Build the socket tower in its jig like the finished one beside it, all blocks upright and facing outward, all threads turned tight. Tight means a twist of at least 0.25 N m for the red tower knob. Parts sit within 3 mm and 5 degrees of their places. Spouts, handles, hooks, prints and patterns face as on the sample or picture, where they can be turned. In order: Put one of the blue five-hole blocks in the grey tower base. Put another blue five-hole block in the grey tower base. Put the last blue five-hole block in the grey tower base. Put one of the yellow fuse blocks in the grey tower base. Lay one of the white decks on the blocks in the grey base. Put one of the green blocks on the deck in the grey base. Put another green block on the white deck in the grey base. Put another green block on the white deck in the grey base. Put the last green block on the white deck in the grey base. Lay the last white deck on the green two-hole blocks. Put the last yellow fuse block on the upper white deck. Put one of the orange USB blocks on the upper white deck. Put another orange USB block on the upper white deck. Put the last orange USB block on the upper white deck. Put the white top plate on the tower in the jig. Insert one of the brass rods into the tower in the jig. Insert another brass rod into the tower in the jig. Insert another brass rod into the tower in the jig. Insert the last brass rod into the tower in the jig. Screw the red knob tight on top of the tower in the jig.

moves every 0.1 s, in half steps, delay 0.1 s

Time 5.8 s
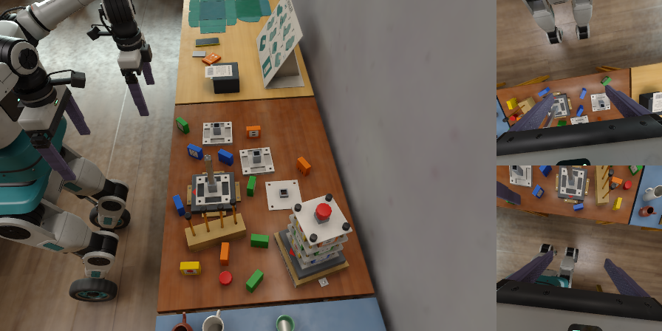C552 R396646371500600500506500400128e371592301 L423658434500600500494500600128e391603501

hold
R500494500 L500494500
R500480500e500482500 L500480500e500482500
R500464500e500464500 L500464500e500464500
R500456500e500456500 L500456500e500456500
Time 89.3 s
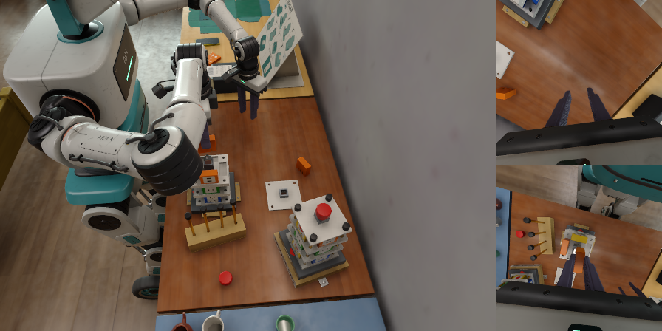C552 R467668399500600499486501599020e469592325 L497705465500600500425500566041e455623526

R498562518
R500556502
R500544498
R500528500 L500500500
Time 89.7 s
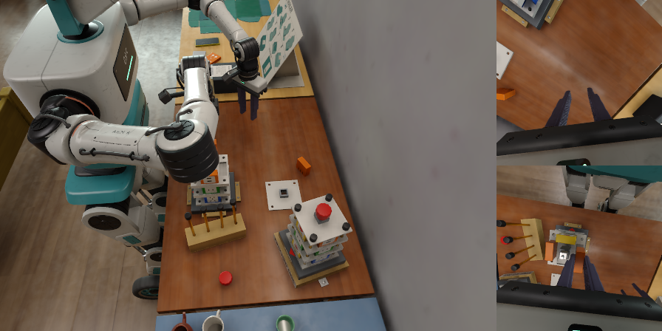C552 R467681405499600500492500600020e474598332 L497705465500600500425500566041e455624526

R500512500
hold
R500500500500502500500
hold
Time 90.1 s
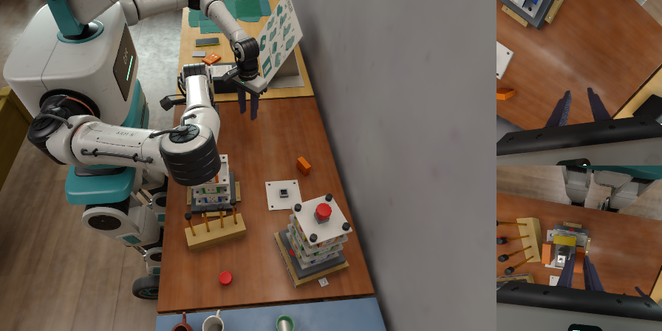C552 R467684405500600500492500600020e474600332 L497705465500600500425500566041e455624526

hold
R500506498
R498514498500502500500
R498516498e501502506
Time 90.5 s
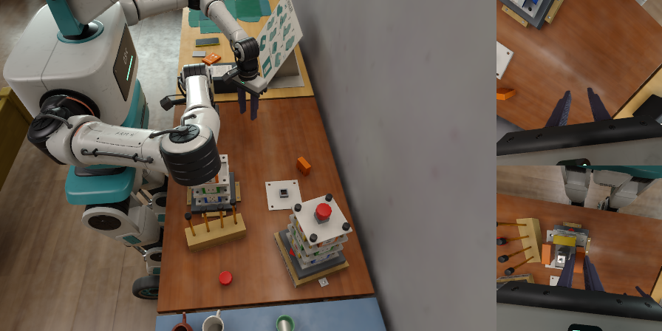C552 R467685405500600500493500600020e474600332 L497705465500600500425500566041e455624526

R500512500
R500512500
R500516500
R500510500
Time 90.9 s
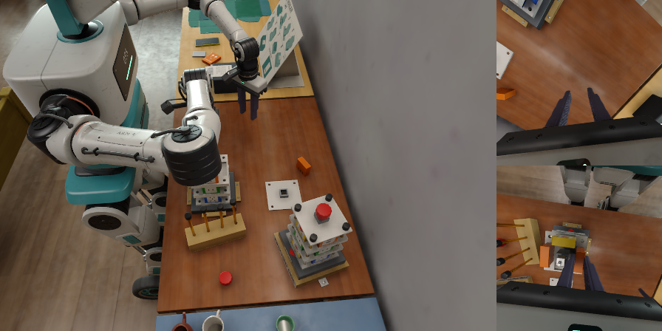C552 R467688405500600500494500600020e475601333 L497705465500600500425500566041e455624526

hold
R500502500500500500500
hold
R500502500500500500510
R500502500500500500505
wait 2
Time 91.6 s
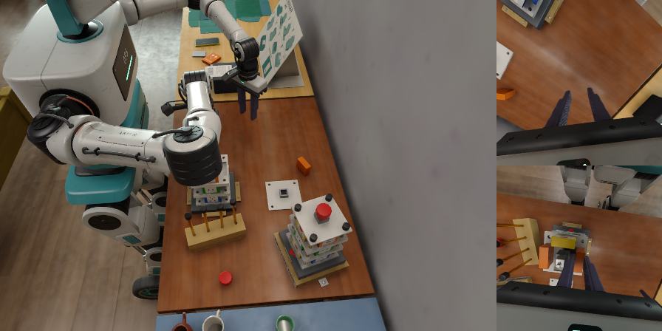C552 R467689405500600500494500600020e475602333 L497705465500600500425500566041e455624526

hold
hold
R500496500
R500478500
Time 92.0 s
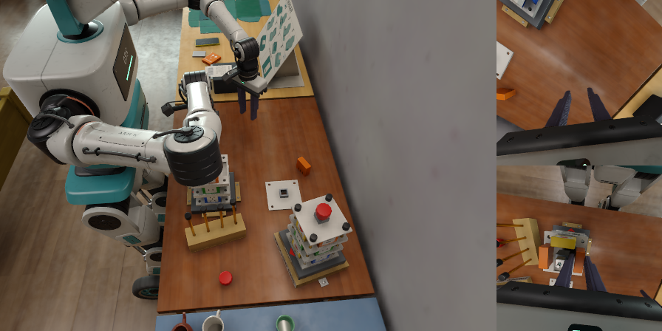C552 R467690405500600500494500600025e475602333 L497705465500600500425500566041e455624526

R506460501
R530456505500498498500
R557462511500494498540
R583488515502488496500
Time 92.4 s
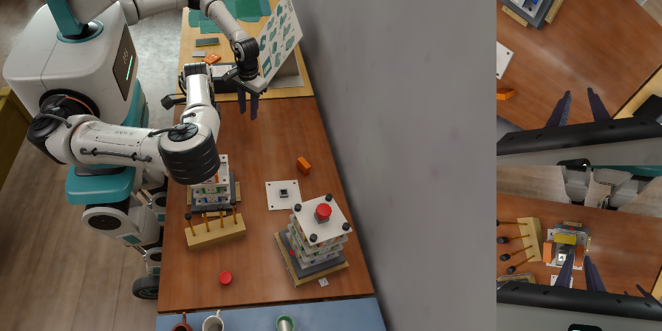C552 R469683405501600500493500600025e474599332 L497705465500600500425500566041e455623526

R599514520505484492500
R603530521505482490500
R601536521505480490500e510520519
R601540521505480490500e512524525
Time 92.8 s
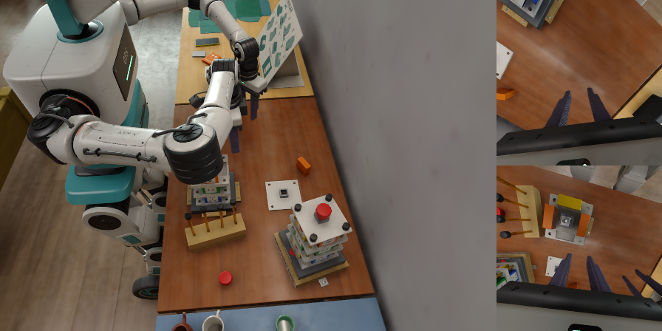C552 R489684409505600503482498598048e476602335 L497705465500600500425500566041e455623526

R601542519503480488500
R601544519503480488500
R601544521505480488500
R599546520505482488500
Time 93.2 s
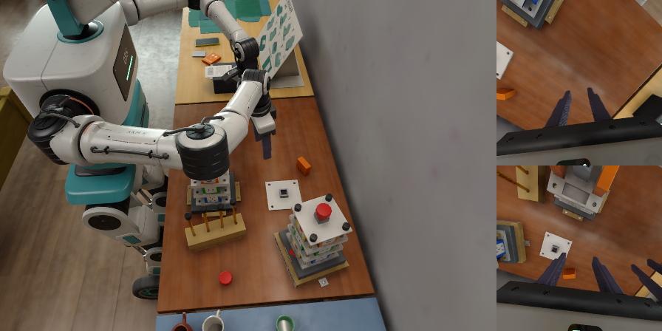C552 R511693414510599506467497594065e478609341 L497705465500600500425500566041e455624526

R597548520503482488500
R593548520503482488500
R587546519503482488500
R573542514501484488500
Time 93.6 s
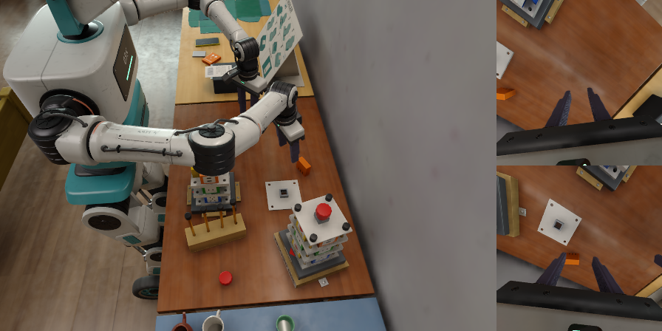C552 R532703418516598511454498589065e480618350 L497705465500600500425500566041e455624526

R557540513501488490500
R537536509
R522532506500498496500
R510518503
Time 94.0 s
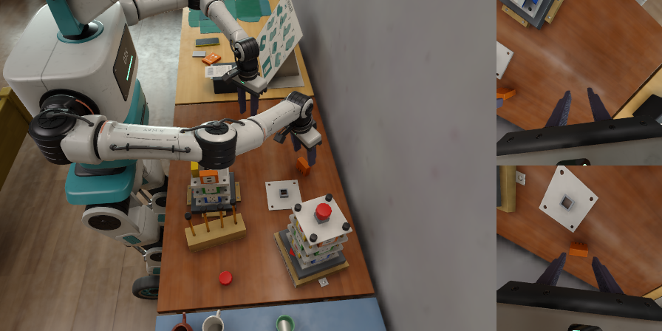C552 R545711420520597513447500585065e480626360 L497705465500600500425500566041e455624526

hold
hold
hold
R500502500
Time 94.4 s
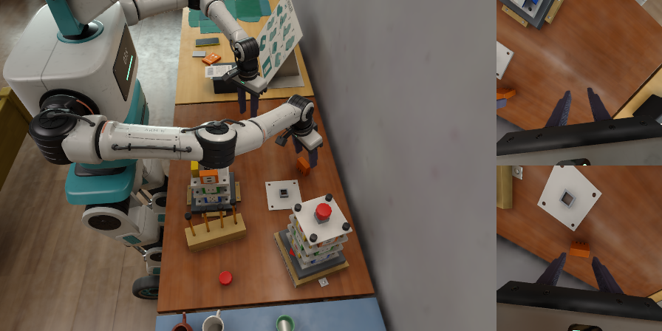C552 R546714421521597513446500584065e480628361 L497705465500600500425500566041e455624526

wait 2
R500500500
R500502500
R500516498500502500500
R500530498
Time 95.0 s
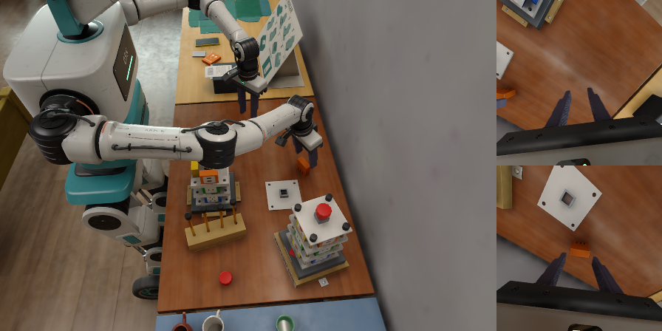C552 R546714420521597513446500584065e480628361 L497705465500600500425500566041e455624526

R500536498502502502500
R500532500
R498522502500500500500
R500512500500500498481
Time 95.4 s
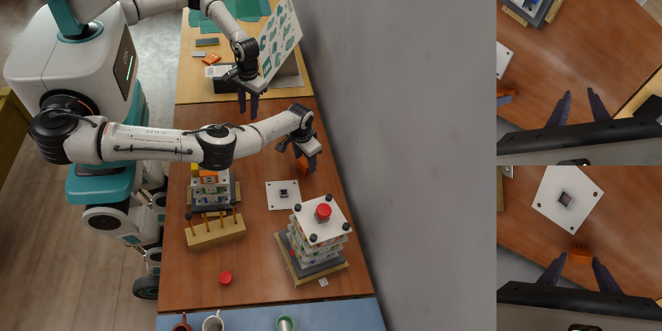C552 R546721420520597514448499585065e479632363 L497705465500600500425500566041e455624526

R500508498
hold
R500502502
hold
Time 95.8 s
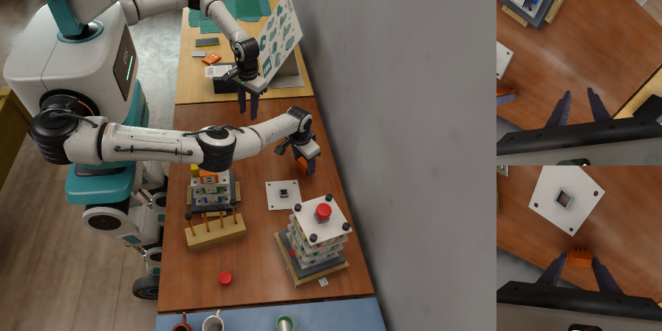C552 R546723420521597514448499585055e479633363 L497705465500600500425500566041e455624526

R500500500
hold
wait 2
R490482497
R479462492498504500500
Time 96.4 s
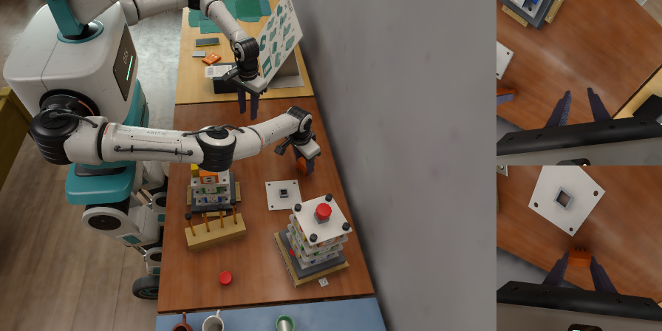C552 R546723420521597514447499585051e479633363 L497705465500600500425500566041e455624526

R459450484498508502500 L500500500
R438446479500514502500
R424444471500518502500e498440428
R414444469500518502500e494440431
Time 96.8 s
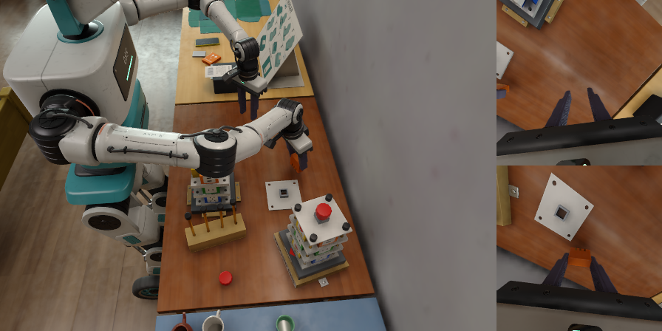C552 R538713417522597512453500588051e480624352 L497705465500600500425500566041e455624526

R411444466500518504500e487446437
R411446466500520504500 L500498498
R411450466498520502500 L505492484498498500500
R410448468498520502500 L515484467496494500500
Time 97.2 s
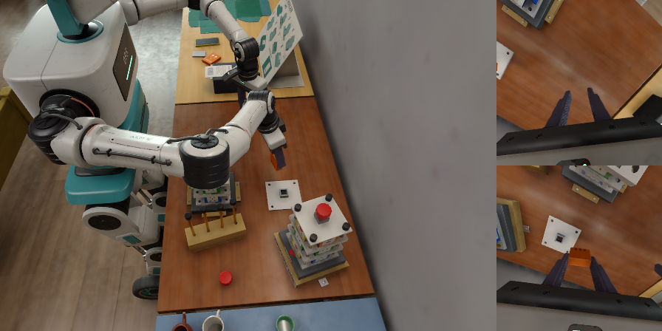C552 R518701410523597509466500594051e478612337 L497705465500600500425500566041e455624526

R411448466500520502500 L523490444492486499500
R411452466500520502500e479462464 L531500424488478501500
R412456468500518502500 L536508413484472501500
R416460469498518502500 L538512407482468500500
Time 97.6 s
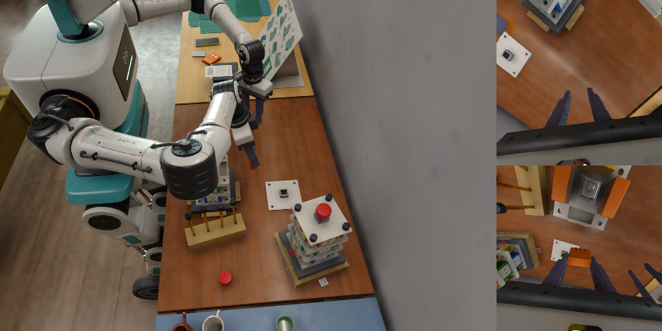C552 R499690403525597505480500598051e473604328 L502703453500600494419503558041e459625519

R426468474498516502500 L538516405482468502500
R438480479500512500500 L538516405482468502500
R459500484 L538518407482470504500
R479514492 L540518407480470504500
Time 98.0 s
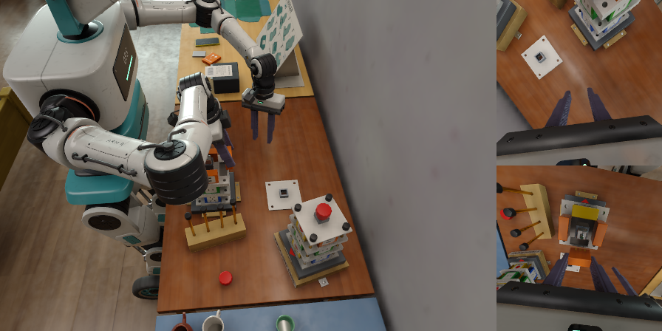C552 R482683397525597502492500600051e470599323 L510707433501598481407507536041e465630505

R490514497 L540522407480470504500
R496506500500500502500 L540522407481470506500
L538522411481470506500
L533524417483472507500
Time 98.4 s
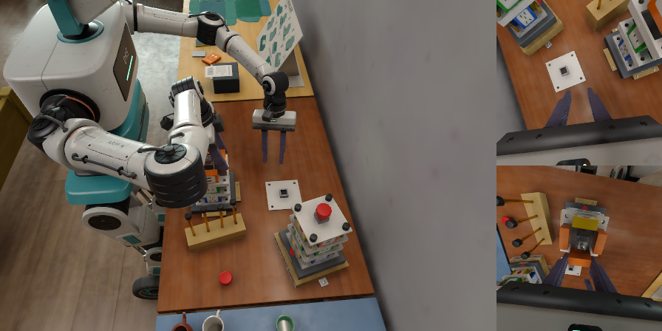C552 R479685396525597502492500600051e470600322 L519711412501595468401506513041e467636489

L530526430485476507500
L525526444488482505500
L517526465492490501500
L510524481
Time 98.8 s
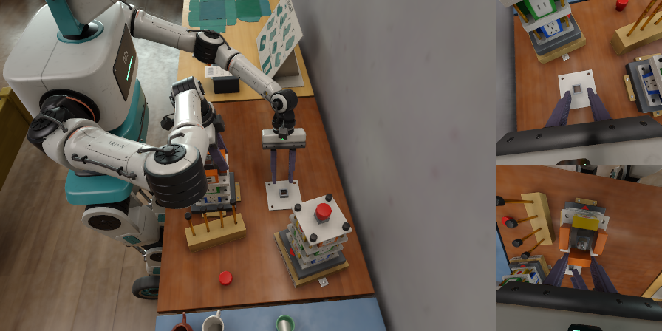C552 R479685396525597502492500600051e470600322 L525716397502591458400500495041e466641472

L505516492
hold
hold
L502500500
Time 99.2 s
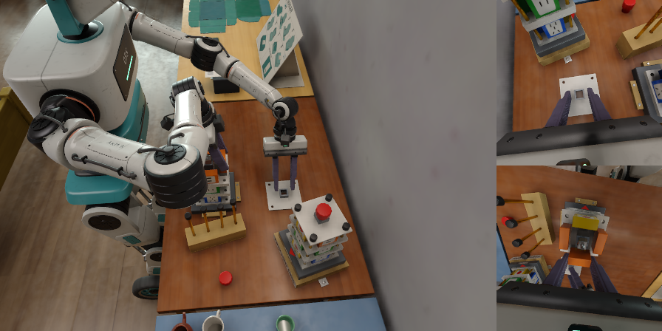C552 R479685396525597502492500600051e470601322 L526720394503590456400500493041e465643467

L502500500
L500500500
hold
hold
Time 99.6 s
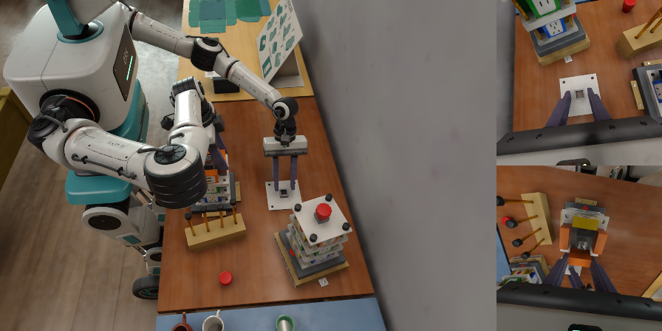C552 R479685396525597502492500600051e470601322 L526720394503590456400500493041e465643467

R498506500498500504500 L500512500
R498510500497500506500 L500522502
R500510500 L500524500
R500508500500500502500 L498522500
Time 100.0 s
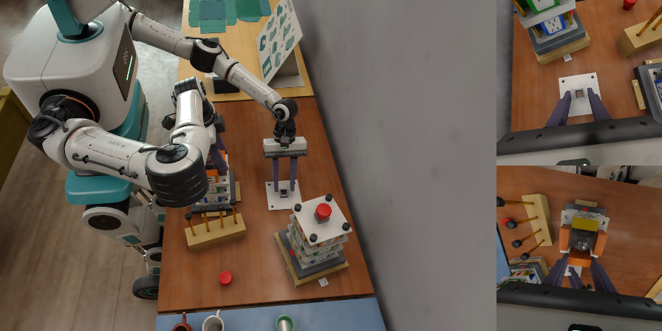C552 R479686396522597501492501600051e470601323 L526722394503590457400500493041e465644466

R500510500e502498504 L498516500
R500512500 L502508500502498500479
R500512500 L502504500
R498514500 L500502500500500500500
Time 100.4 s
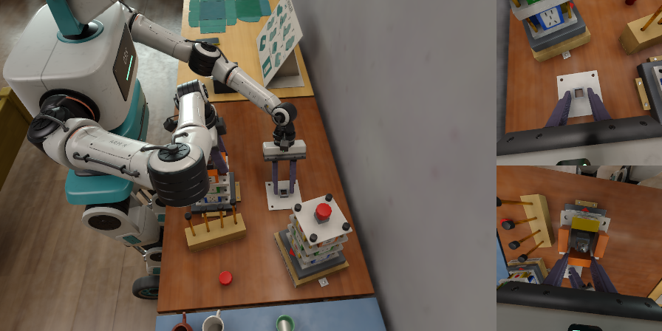C552 R479688396521598501492501600051e470601323 L526726394503590457400500493041e464645464

R498510500 L500502500
hold
hold
hold
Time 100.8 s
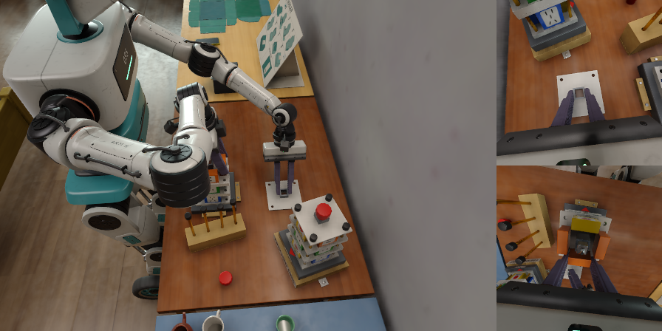C552 R479690396522598501492500600051e471602323 L526726394503590457400500493027e464645463

L500500500500500500492
hold
hold
R500502500500500500514
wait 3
R500502500
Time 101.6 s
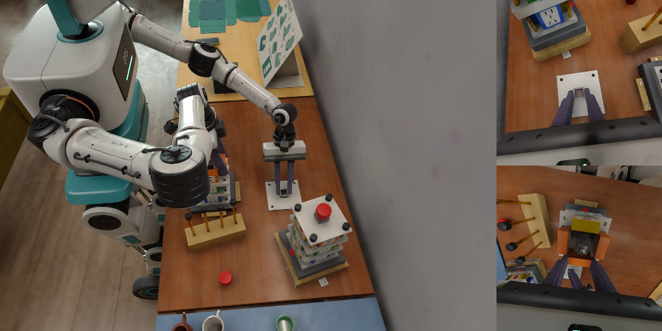C552 R479690396522598501492500600059e471603323 L526726394503590457400500493027e464645463

hold
R500490500 L500490500
R500472500 L498472500
R497452494500500502500 L498448500
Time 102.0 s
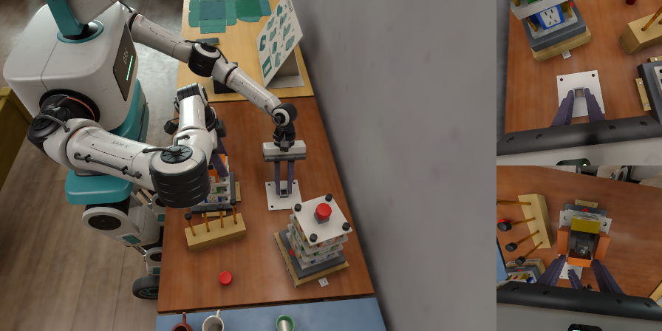C552 R479690396522598501492500600065e471602323 L526726394503590457400500493027e464645464

R492440481500500504500 L498428500
R483440460499502510500 L492414499
R471450437500502522500 L486404499
R461464420499500530465 L482402500
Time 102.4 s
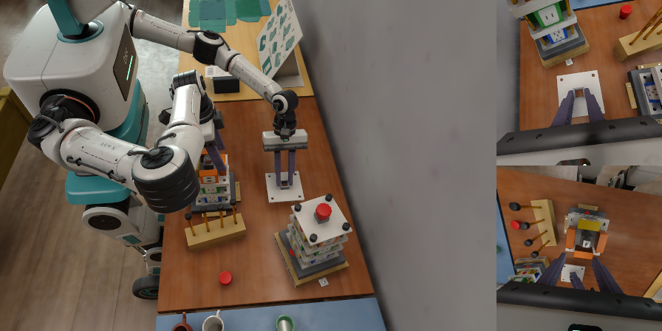C552 R477678391518598501493500600065e465597317 L525711394504590457400500492027e467638472

R455476412499500532500 L476402500
R456486410499500534500e432518432 L464406501
R456492408499500534500 L454410500
R457500412497500532500 L444420501
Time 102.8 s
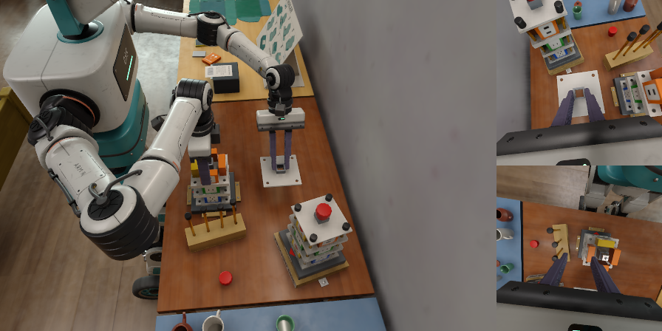C552 R468672373495600502493498600046e451600300 L520689394504590457400501492027e470628482

R459510418497500530500 L432430500e498462542
R466520431498502526500 L420444501e496466542
R476530448497500516500 L408460500e495472540
R487536467497500508500 L402476500e493484536
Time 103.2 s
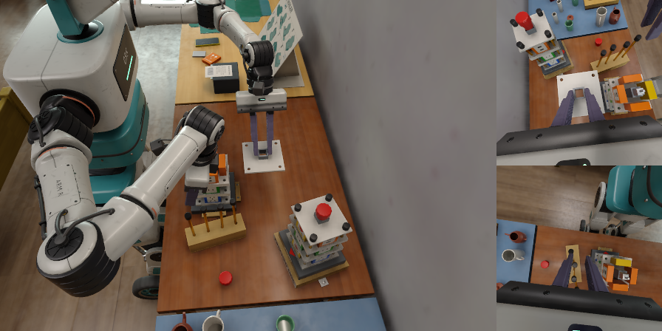C552 R459673355473596502494496600030e438607290 L505674394504590457400501492027e470620491

R493534483 L402484502
R499526494 L403490502
L408494500
L418500499
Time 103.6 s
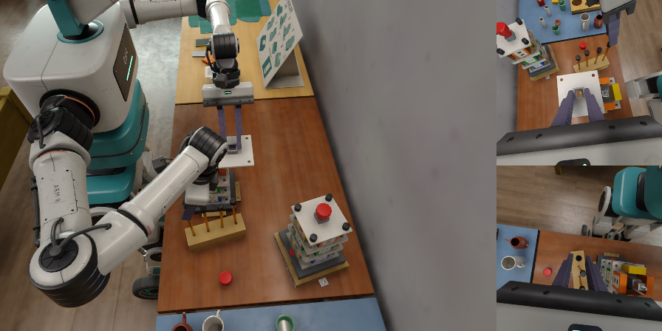C552 R457680351469595502494497600030e435610288 L483669395504590457400501492027e468617498

L432508500
L454518500
L476526500
L492522499
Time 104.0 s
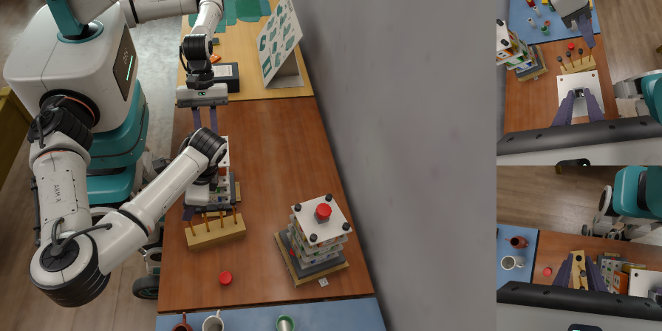C552 R457680351470595501494497600030e435610288 L468671395504590457400500492027e468617499

L500510500
hold
L500502500
hold
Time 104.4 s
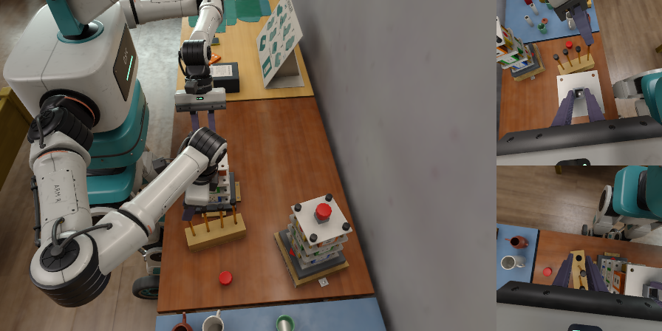C552 R457680351470595501494497600030e435610288 L467674395503590457400500493027e468618499

L500500500
hold
hold
R498512500 L500506502500498500500
R498524502 L500512502
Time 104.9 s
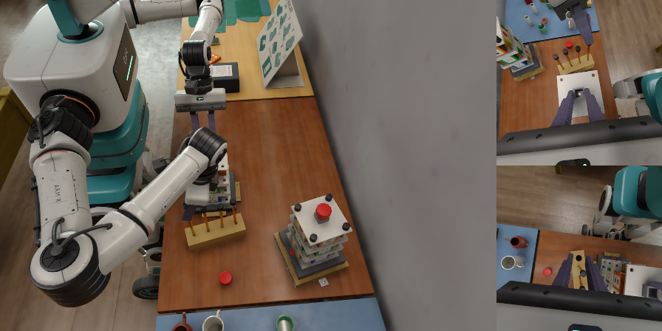C552 R457680351470595501494497600030e435610288 L467675395503590457400500493027e468619499

R498526502 L500514502
R500522500498500500500 L500512502
R500516500 L500512500
R500508500500500500483 L500514500
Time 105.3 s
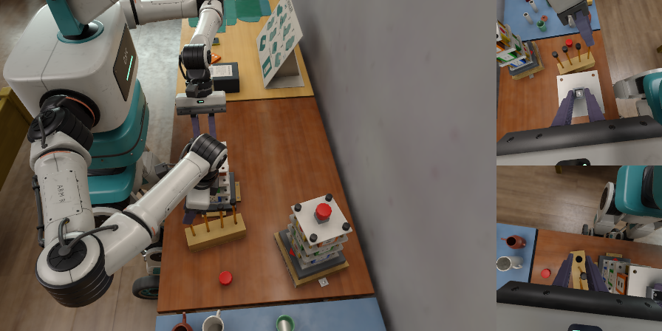C552 R457686351469595500494498600030e436611289 L467678395503590457400500492027e468620499

R500504500 L500516500
L500516500
R500502500 L500510500
hold
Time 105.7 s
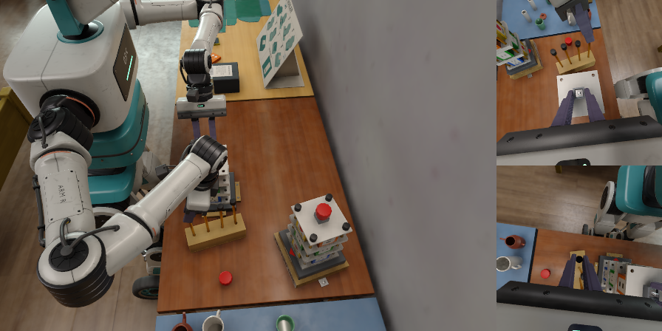C552 R457687351469595501494498600016e436612289 L467681395504590457400500492027e468622499

hold
hold
hold
L500502500500500500514
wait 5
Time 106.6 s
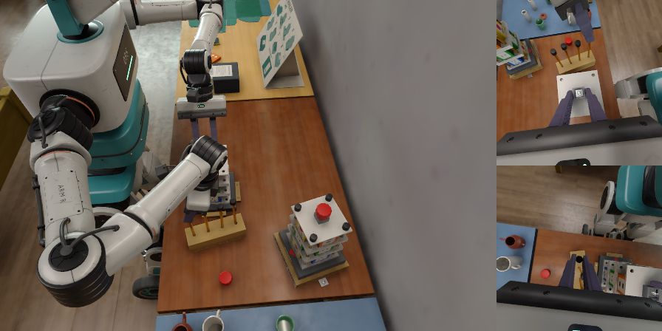C552 R457687351469595501494498600016e436612289 L467681395503590457400500492041e468622500

R500490500 L500490502
R500472500 L501472508
R500450500 L505468531504500500500
R500430500 L507478563510500501500
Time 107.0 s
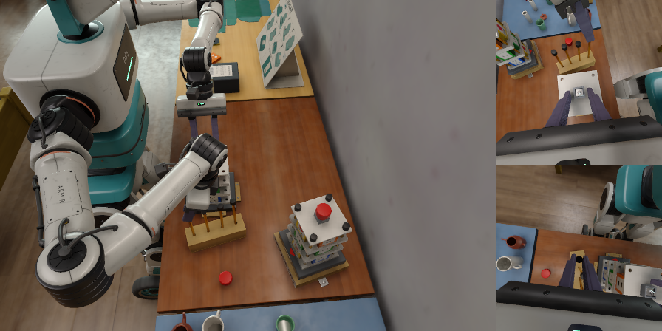C552 R457684351469595501494497600016e436611289 L468678396504590457400500492041e467621500

R501416508 L512492589516500501500
R500410524e517460513 L515504604520500502500
R501410538498500500500 L515510608522500502500
R500416552 L515514610524500502500e471482552
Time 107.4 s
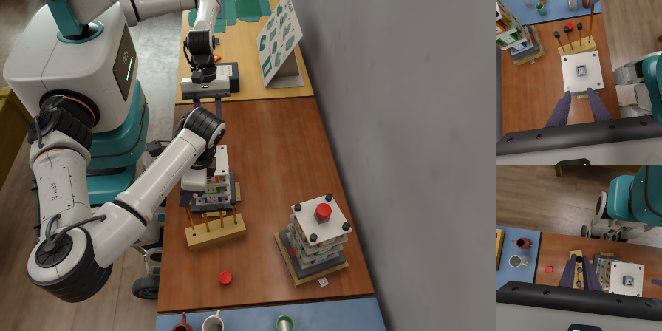C552 R457666353470595501494497600016e437606290 L470676414503594467400500492041e463617511

R501422562498498502500 L515516612524500502500e469482552
R502428566 L515518610524500502500
R502434568498498500500 L515520606522500502500
R500440568 L516520600520500502500
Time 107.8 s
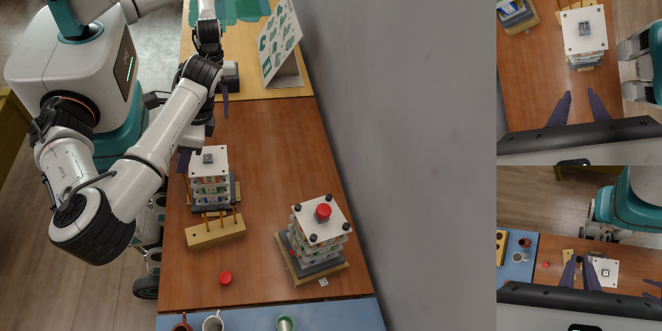C552 R457649366470595499493499600016e447594299 L473680438502599483400500492041e457614523

R501450562 L512520589520500502500
R501462556500500500500 L510522575518500502500
R500482542 L509522557512500501500
R500506524 L505522539506500501500
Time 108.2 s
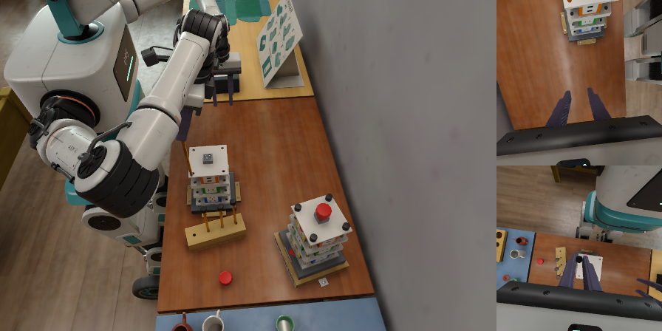C552 R457637381470595497493500600016e456584313 L476685460500600498400500492041e450615532

R501516510 L502518520504500500500
R500512502 L501510506
hold
hold
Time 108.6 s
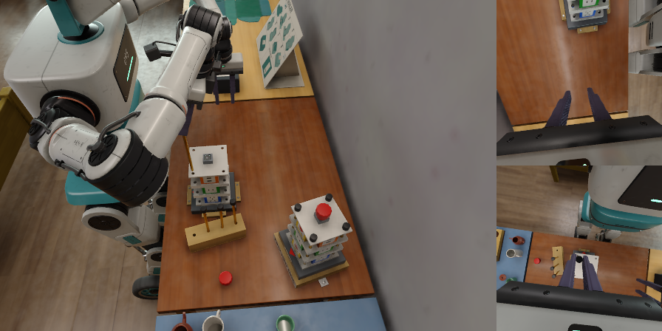C552 R458639384470595498493500600016e457585314 L477688464500600500400500492041e449616533

hold
hold
R502506500
R502514500502500500500
R500514498e498502496
